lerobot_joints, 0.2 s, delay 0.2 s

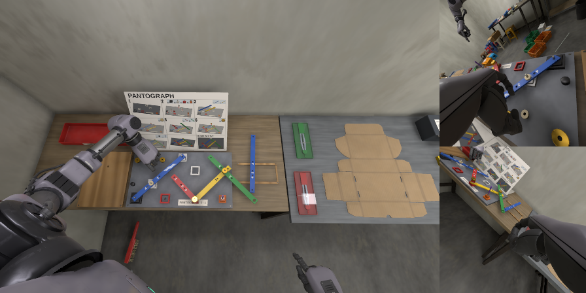R joints -38 27 131 41 -57 -34, 251 -269 166, 0 0 -100, 70 71 0, 0, tips 33 78 95, 26 110 121, 5 40 64, -11 37 59, -27 36 54. L joints -8 38 77 75 -86 -117, 260 449 54, 1 0 -100, 19 98 0, 16, tips 15 -24 108, 23 -69 110, 5 -43 74, -11 -40 66, -27 -38 59. Torso joints 623. Base. Head 35 68. Camera 207 33 939, 31 22 -93, 57 -82 0
{"right_j1.pos": -38.4, "right_j2.pos": 27.4, "right_j3.pos": 130.9, "right_j4.pos": 40.8, "right_j5.pos": -57.1, "right_j6.pos": -33.8, "right_grip.pos": 0, "right_thumb_x.pos": 33.2, "right_thumb_y.pos": 78.0, "right_thumb_z.pos": 95.0, "right_index_x.pos": 26.5, "right_index_y.pos": 110.3, "right_index_z.pos": 121.2, "right_middle_x.pos": 5.0, "right_middle_y.pos": 39.8, "right_middle_z.pos": 64.1, "right_ring_x.pos": -11.2, "right_ring_y.pos": 37.0, "right_ring_z.pos": 58.7, "right_little_x.pos": -26.8, "right_little_y.pos": 36.2, "right_little_z.pos": 54.4, "left_j1.pos": -8.0, "left_j2.pos": 38.3, "left_j3.pos": 76.8, "left_j4.pos": 74.8, "left_j5.pos": -86.5, "left_j6.pos": -116.6, "left_grip.pos": 17, "left_thumb_x.pos": 15.3, "left_thumb_y.pos": -24.4, "left_thumb_z.pos": 108.2, "left_index_x.pos": 22.9, "left_index_y.pos": -68.7, "left_index_z.pos": 109.7, "left_middle_x.pos": 5.0, "left_middle_y.pos": -43.1, "left_middle_z.pos": 74.3, "left_ring_x.pos": -11.3, "left_ring_y.pos": -40.3, "left_ring_z.pos": 65.9, "left_little_x.pos": -27.1, "left_little_y.pos": -37.8, "left_little_z.pos": 59.4, "t1.pos": 622.7, "forward.pos": 0.0, "left.pos": 0.0, "turn_left.pos": 0.0, "pan.pos": 35.0, "tilt.pos": 67.9}

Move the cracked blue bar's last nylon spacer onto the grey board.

{"right_j1.pos": -38.3, "right_j2.pos": 27.2, "right_j3.pos": 130.9, "right_j4.pos": 40.7, "right_j5.pos": -57.3, "right_j6.pos": -33.9, "right_grip.pos": 0, "right_thumb_x.pos": 32.9, "right_thumb_y.pos": 78.1, "right_thumb_z.pos": 94.4, "right_index_x.pos": 26.3, "right_index_y.pos": 110.4, "right_index_z.pos": 121.2, "right_middle_x.pos": 5.0, "right_middle_y.pos": 40.0, "right_middle_z.pos": 64.7, "right_ring_x.pos": -11.1, "right_ring_y.pos": 37.1, "right_ring_z.pos": 58.6, "right_little_x.pos": -26.6, "right_little_y.pos": 36.2, "right_little_z.pos": 54.4, "left_j1.pos": -22.0, "left_j2.pos": 39.2, "left_j3.pos": 92.5, "left_j4.pos": 76.1, "left_j5.pos": -79.3, "left_j6.pos": -109.8, "left_grip.pos": 17, "left_thumb_x.pos": 15.4, "left_thumb_y.pos": -24.2, "left_thumb_z.pos": 108.3, "left_index_x.pos": 22.7, "left_index_y.pos": -68.8, "left_index_z.pos": 109.7, "left_middle_x.pos": 5.0, "left_middle_y.pos": -43.2, "left_middle_z.pos": 74.4, "left_ring_x.pos": -11.4, "left_ring_y.pos": -40.3, "left_ring_z.pos": 66.0, "left_little_x.pos": -27.4, "left_little_y.pos": -37.8, "left_little_z.pos": 59.5, "t1.pos": 622.7, "forward.pos": 0.0, "left.pos": 0.0, "turn_left.pos": 0.0, "pan.pos": 35.0, "tilt.pos": 67.9}
